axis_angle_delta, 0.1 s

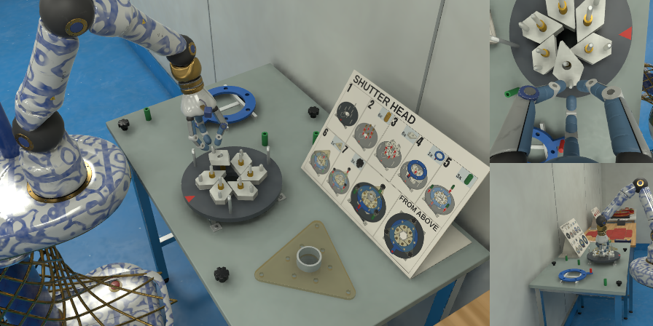R 448 -12 108, 13 -29 -95, -91 34 -23, 21, tips 0 -18 147, 16 9 147, -16 9 147. Base. Camera 278 -1025 994, 18 70 -69, 96 -29 -4

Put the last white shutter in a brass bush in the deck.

position: 0.2 -0.4 -1.1; rotation: -0.89 -0.46 0.00 1.1; gripper: 2.1; thumb: 0.0 0.0 0.0; index: 0.0 0.0 0.0; middle: 0.0 0.0 0.0
base: 0.0 0.0 0.0
